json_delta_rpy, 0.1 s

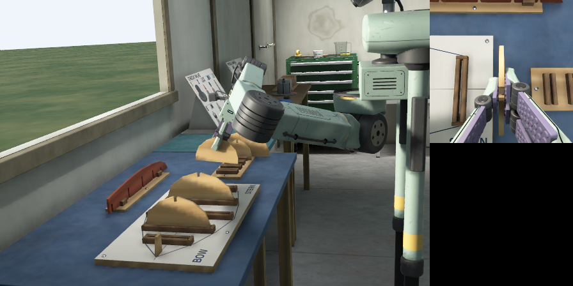R 636 -81 132, 48 -2 -88, -2 -100 1, 5. Base. Camera 252 1395 477, 25 -94 -22, -97 -24 -6

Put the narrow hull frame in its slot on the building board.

{"arm": {"position": {"x": 0.1, "y": 21.9, "z": -5.4}, "rotation": {"roll": 0.1, "pitch": 0.0, "yaw": -0.2}, "grip": 0.00}}
